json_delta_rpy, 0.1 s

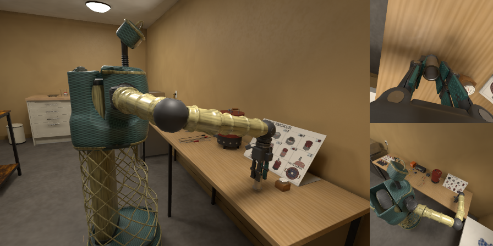R 755 -507 85, 0 0 -100, 92 39 0, 32. Base. Camera 294 -1298 545, 11 96 -24, 99 -11 3

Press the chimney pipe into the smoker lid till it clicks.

{"arm": {"position": {"x": 1.4, "y": 10.0, "z": 16.5}, "grip": 0.00}}
